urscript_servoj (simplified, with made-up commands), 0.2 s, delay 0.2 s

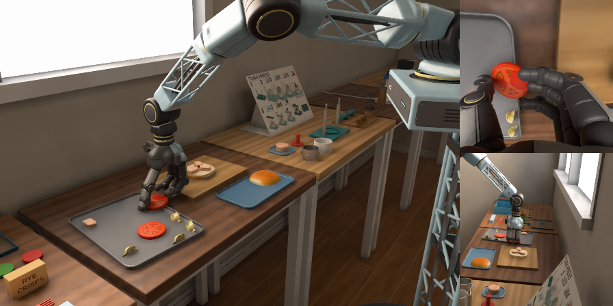R joints -33 77 -44 80 62 49 91, 812 85 24, -1 -2 -100, -53 -85 2, 68, tips 0 -99 172, 30 -19 147, 0 -7 163, -30 -19 148. Torso joints 732. Base. Camera 379 1153 606, 20 -91 -36, -98 -21 0
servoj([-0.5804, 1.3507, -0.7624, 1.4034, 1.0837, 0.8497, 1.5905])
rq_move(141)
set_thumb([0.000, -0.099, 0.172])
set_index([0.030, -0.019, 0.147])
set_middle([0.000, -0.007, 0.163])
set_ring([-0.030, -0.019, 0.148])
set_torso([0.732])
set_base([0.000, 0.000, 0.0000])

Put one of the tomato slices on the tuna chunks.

servoj([-0.5548, 1.3273, -0.7241, 1.4332, 1.1265, 0.8108, 1.5253])
rq_move(167)
set_thumb([0.000, -0.094, 0.174])
set_index([0.030, -0.018, 0.148])
set_middle([0.000, -0.009, 0.162])
set_ring([-0.030, -0.018, 0.148])
set_base([0.000, 0.000, -0.0001])
